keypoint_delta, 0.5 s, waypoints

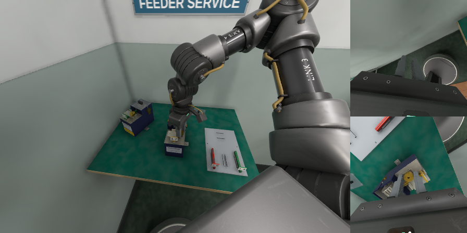R 24 381 332, 0 100 1, -52 1 -86, 27. L -335 203 29, -47 85 -23, 65 51 56, 16. Base. Head -26 42. Camera 525, 0 66 75, 100 0 0

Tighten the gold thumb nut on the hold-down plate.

R500496500493501509508501492 L500500500 B500500500 E501500
